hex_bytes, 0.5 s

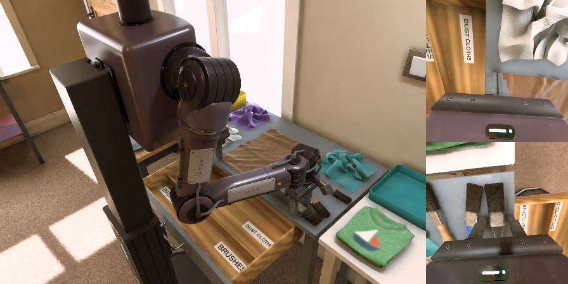R 208 789 684, 1 100 1, -79 1 -61, 51. L -53 792 988, 8 99 6, 79 -10 61, 2. Base. Camera 1613, -6 59 80, 100 10 0

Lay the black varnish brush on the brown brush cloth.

80D7F284E7E48017FD915800800800800800800F97800800800
